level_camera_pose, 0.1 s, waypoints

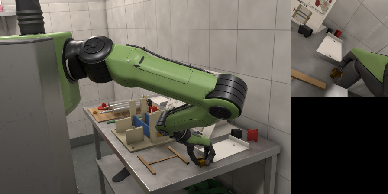R 173 515 872, 14 99 4, 95 -14 29, 18, tips 15 30 124, 20 63 125, 4 64 125, -13 58 122. Base. Camera 533, -2 28 96, 100 6 0
R543629468514599504595486529018t500500500i500500500m500500500r500500500 B500500500

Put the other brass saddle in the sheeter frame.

R543623468514599504595486529004t501517495i500489497m500494498r500501500
